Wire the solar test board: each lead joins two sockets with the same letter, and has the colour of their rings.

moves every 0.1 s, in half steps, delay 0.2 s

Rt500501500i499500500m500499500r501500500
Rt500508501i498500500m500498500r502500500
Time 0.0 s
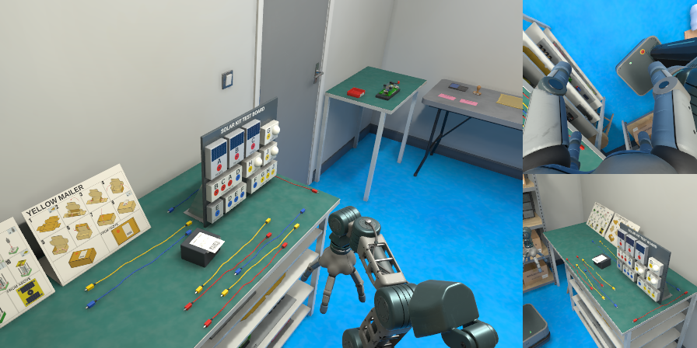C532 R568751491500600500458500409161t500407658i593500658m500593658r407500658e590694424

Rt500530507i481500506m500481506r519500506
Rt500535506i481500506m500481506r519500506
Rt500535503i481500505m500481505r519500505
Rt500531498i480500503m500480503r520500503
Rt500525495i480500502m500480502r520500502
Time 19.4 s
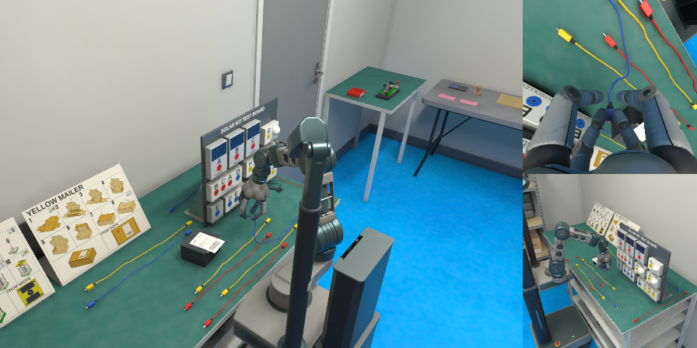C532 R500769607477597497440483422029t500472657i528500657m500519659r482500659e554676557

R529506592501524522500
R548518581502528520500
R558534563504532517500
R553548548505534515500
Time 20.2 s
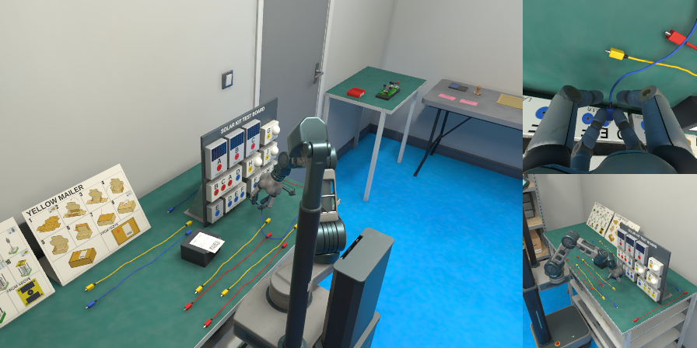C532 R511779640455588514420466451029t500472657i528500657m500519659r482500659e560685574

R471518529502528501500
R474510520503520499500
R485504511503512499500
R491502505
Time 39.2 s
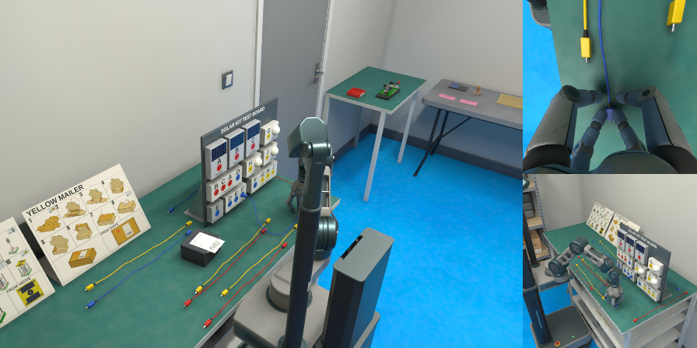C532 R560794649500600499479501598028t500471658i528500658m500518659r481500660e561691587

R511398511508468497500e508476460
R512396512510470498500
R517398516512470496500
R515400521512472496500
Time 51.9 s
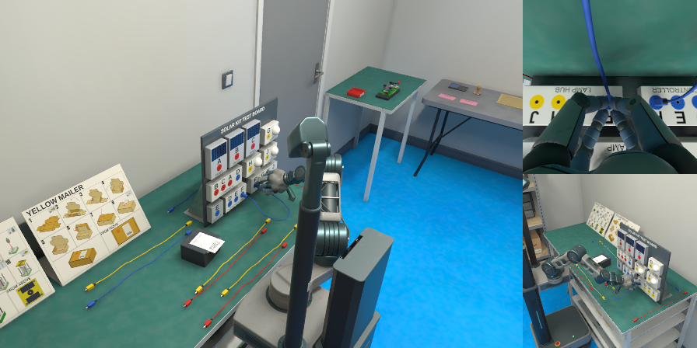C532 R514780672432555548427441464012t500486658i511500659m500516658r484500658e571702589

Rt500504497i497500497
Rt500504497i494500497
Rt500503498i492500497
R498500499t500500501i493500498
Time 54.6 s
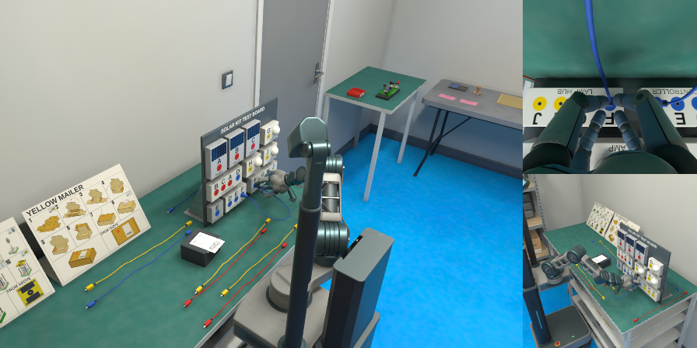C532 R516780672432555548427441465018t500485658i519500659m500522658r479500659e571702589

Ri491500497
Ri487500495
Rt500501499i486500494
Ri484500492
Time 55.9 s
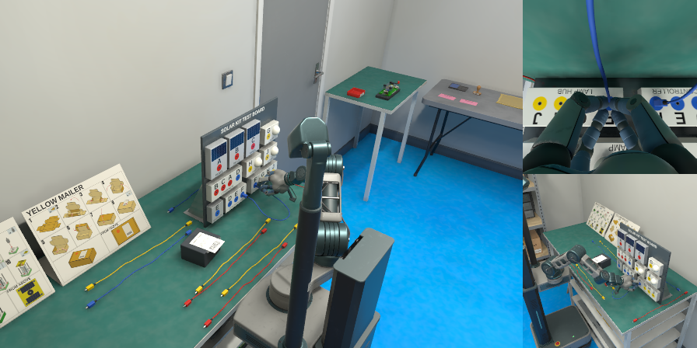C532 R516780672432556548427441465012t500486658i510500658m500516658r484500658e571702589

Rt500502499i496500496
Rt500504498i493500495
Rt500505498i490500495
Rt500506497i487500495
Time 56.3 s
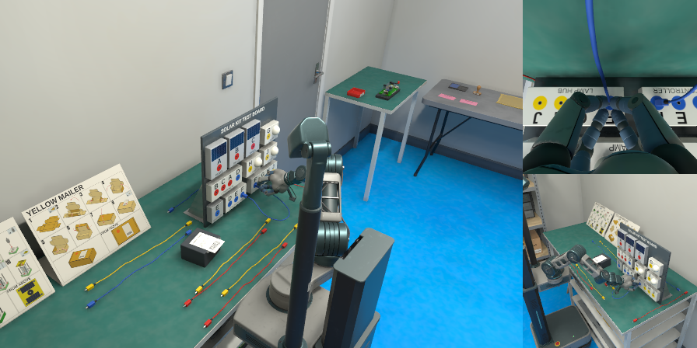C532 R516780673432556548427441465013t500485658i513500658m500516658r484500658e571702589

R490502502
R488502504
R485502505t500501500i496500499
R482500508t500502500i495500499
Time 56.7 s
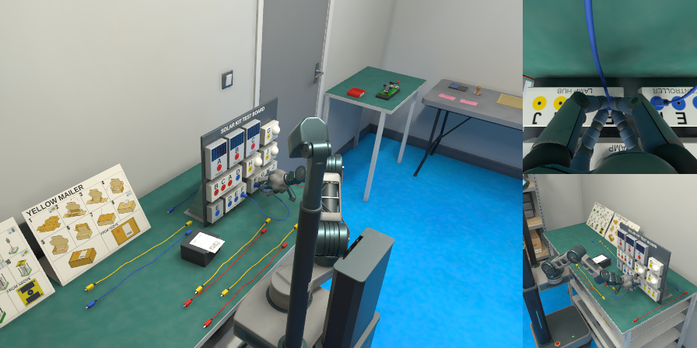C532 R515780673432556548427441465012t500485658i511500658m500516658r484500658e571702589

R479500509t500504500i493500498
R481502509t500506498i490500496
Rt500508497i488500494
Rt500510495i486500492
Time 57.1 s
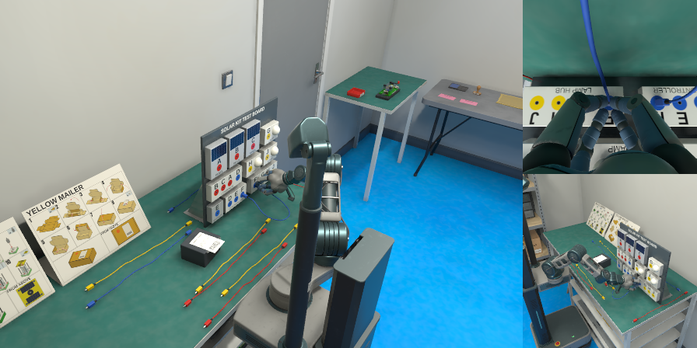C532 R514780673432556548427441465013t500484659i512500659m500516658r484500658e570702589

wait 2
R490500504t500502498i495500498
R495500502t500503497i493500497
R503500497t500505497i490500496
R509500495t500507496i487500494
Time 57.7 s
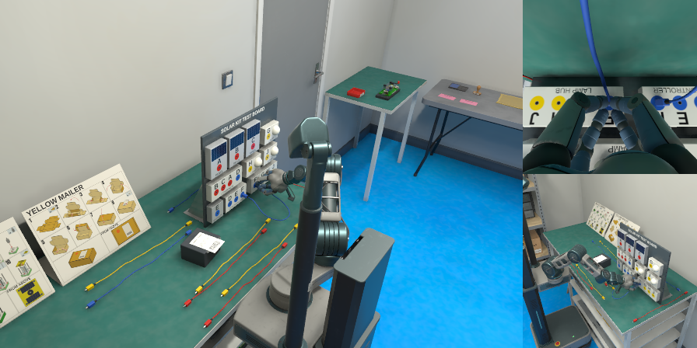C532 R514780673432556548427441465013t500485658i512500659m500516658r484500658e570702589

R509502495t500509496i485500493
R508502497t500510496i484500492
hold
R507500499
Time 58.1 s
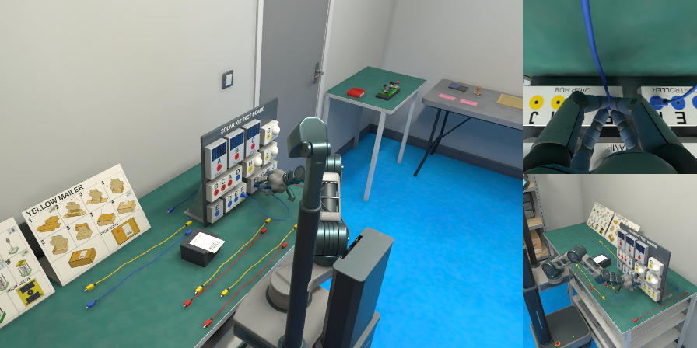C532 R514780673432555548427441464013t500485657i511500658m500516658r484500658e571702589

Rt500502499i499500498
Rt500503499i498500497
Rt500492499i508500500m500508499r492500499
Rt500489497i508500500
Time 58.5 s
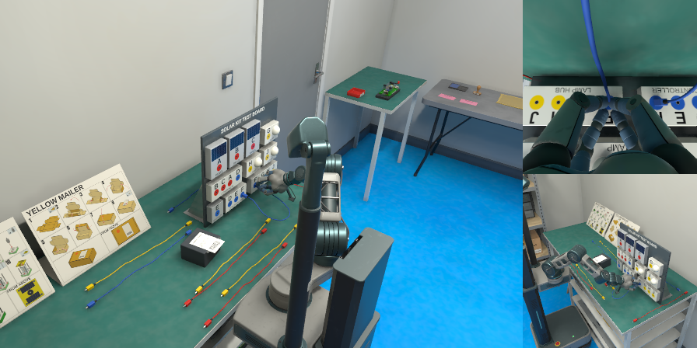C532 R515780673432555548428441464013t500485658i511500659m500516658r484500658e571702589

Ri508500500m500508499r492500499
R498500499t500489500i508500500m500509501r491500501
R496500498t500495502i508500500m500507501
Rt500499502i508500500
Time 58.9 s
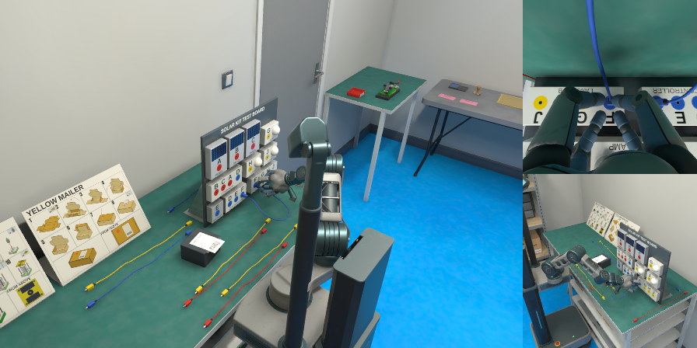C532 R516780672432555548427441465030t500475656i519500658m500523657r477500657e572702589

hold
hold
Rr499500500
hold
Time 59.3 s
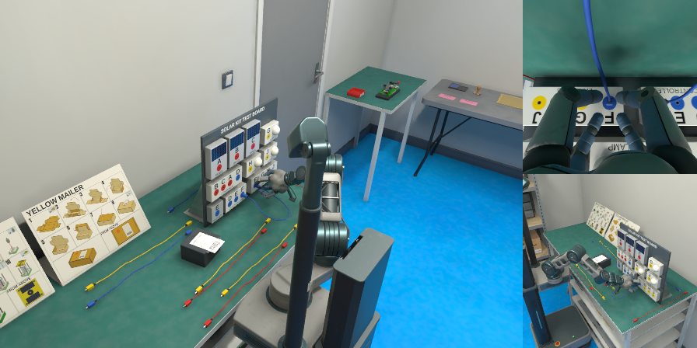C532 R516780672432555548427441465040t500471658i528500658m500530658r470500658e571701589

hold
R511484483499498497500
R519466460497494497500
R515460433494486493500e519466449
R504468413492478488500
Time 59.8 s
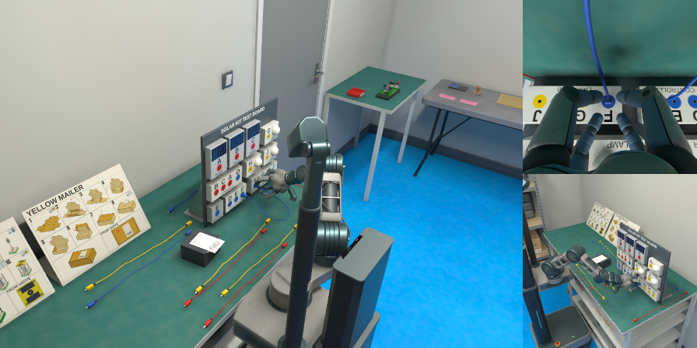C532 R517778670432556547427442464040t500471658i528500658m500530658r470500658e572700587

R491478403492472484500
R480486398492470484500
R473492398492468482500
R469494398492468482500
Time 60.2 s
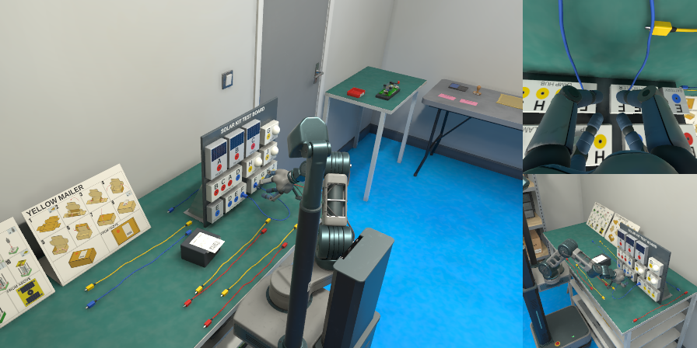C532 R517772651431564534428446456040t500471658i529500658m500530658r470500658e574692576

R467496397492468482500
R466496399493468480500
R466494399496466479500
R464492400496466479500
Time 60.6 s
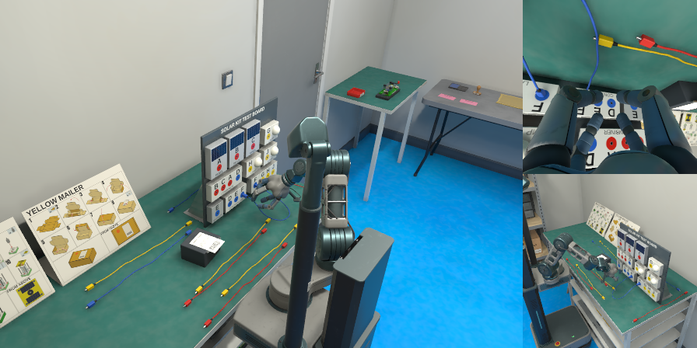C532 R511771630435574516433453443040t500471658i529500658m500530658r470500658e571685567

R464490400497466481500
R462488399497466481500
R462486399500466480500
R461486401501466481500
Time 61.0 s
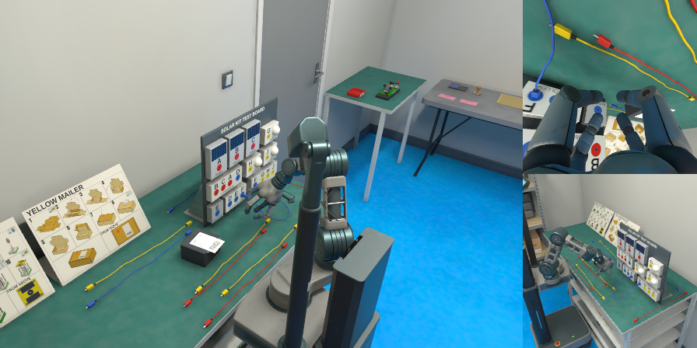C532 R504769608444583500442461428040t500471658i529500658m500530658r470500658e567679557

R458486402503466482500
R458488404504468480500
R456490403504468480500
R453494405506468481500
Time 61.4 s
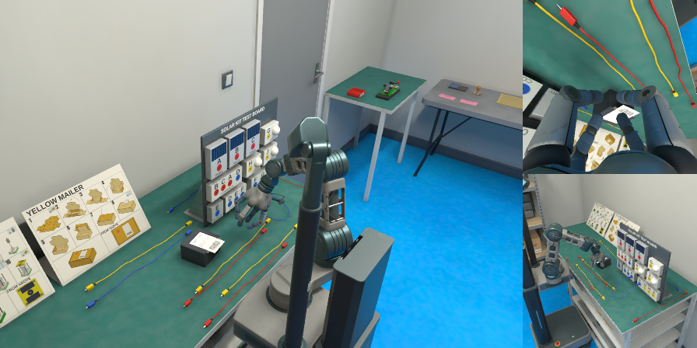C532 R496767587458590490456470415040t500471658i529500658m500530658r470500658e563675548

R448498407508468482500
R446502406508468482500
R443508409510470482500e456504506
R439514412512472481500
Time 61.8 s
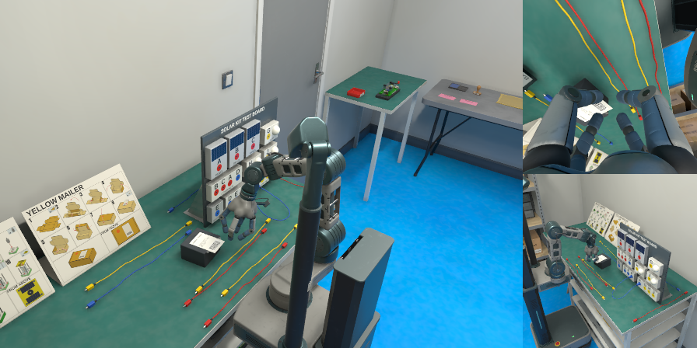C532 R486766567474596487473479406040t500471658i529500658m500530658r470500658e560674544

R439522412514470482500
R435528416513470484500
R437536424512470486500
R443542429514468488500
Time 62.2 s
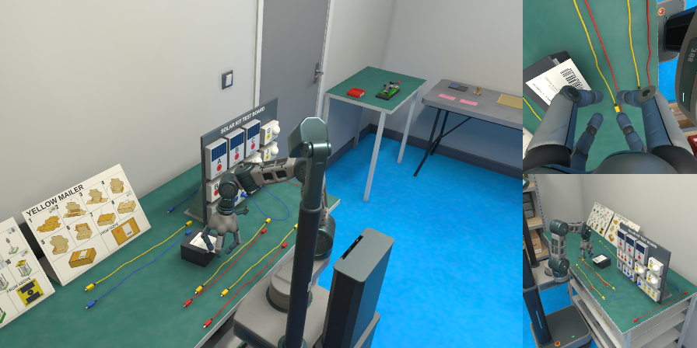C532 R474770549490599492493491401040t500471658i529500658m500530658r470500658e548675546

R454546444511468489500
R465546459509472493500
R479542478505478498500
R490536487503482499500e474516489
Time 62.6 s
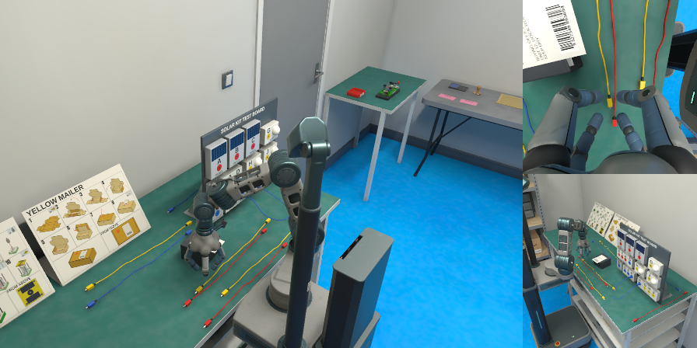C532 R463779535500600499515499401040t500471658i529500658m500530658r470500658e528678545

R497520497502488501500
R498508499
hold
R500500500
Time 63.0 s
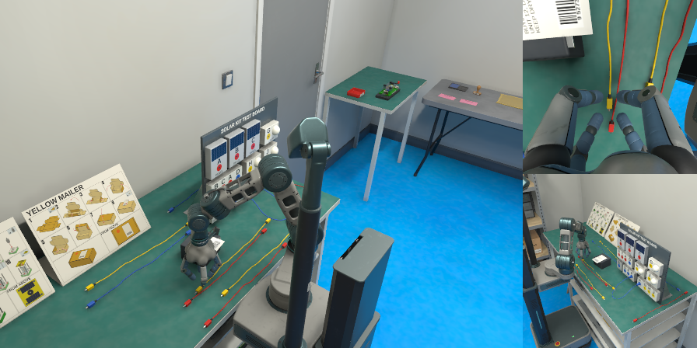C532 R461785533501600502526501403040t500471658i529500658m500530658r470500658e520681543

hold
hold
R500524500500504500500
R498546499500508500500
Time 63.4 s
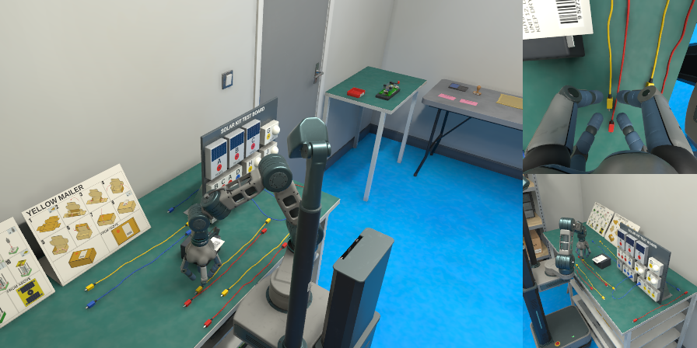C532 R461785533501600502526501403040t500471658i529500658m500530658r470500658e521681543

R498550499
R500540500
R502528501
R500518500
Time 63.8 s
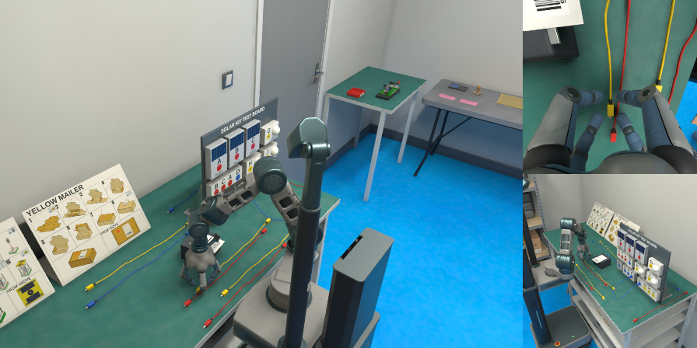C532 R461793533501600502522501403040t500471658i529500658m500530658r470500658e517683542

hold
hold
hold
R500500500
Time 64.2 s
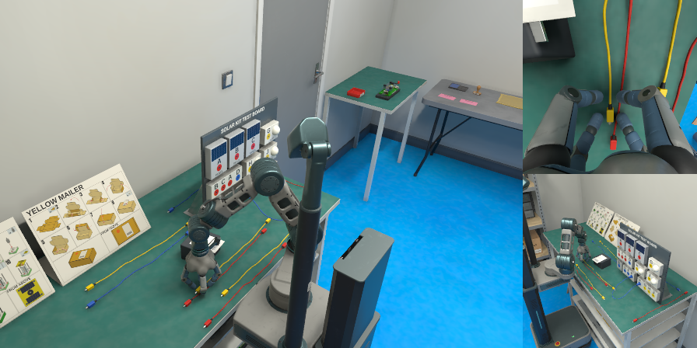C532 R461796533501600502522501403040t500471658i528500658m500530658r470500658e514684542

hold
R500500500
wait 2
Rm500493501r507500501
hold
Rm500492501r508500501
Rm500490499r510500499
hold
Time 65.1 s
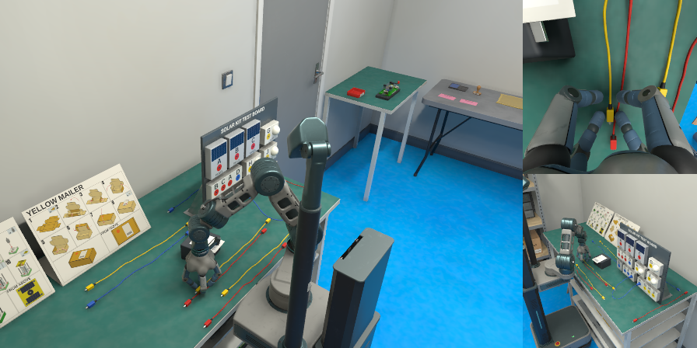C532 R461796533501600502522501403035t500471658i529500658m500525659r475500659e514684542

Rm500493499r507500499
Rm500490497r509500497
Rm500486495r513500496
Rm500484493r515500494
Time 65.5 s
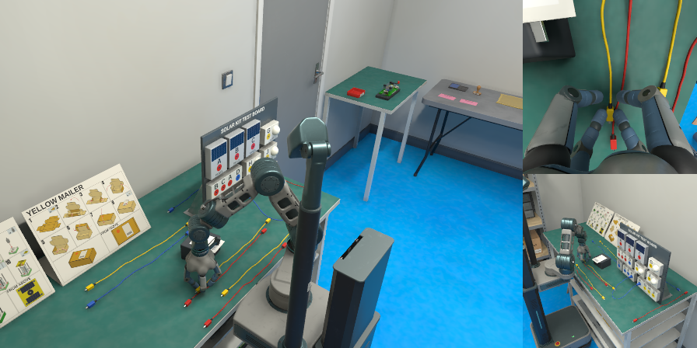C532 R461796533501600502522501403030t500471658i529500658m500520659r480500659e514684542

Rm500483492r517500492
Rr516500492
hold
R500498500
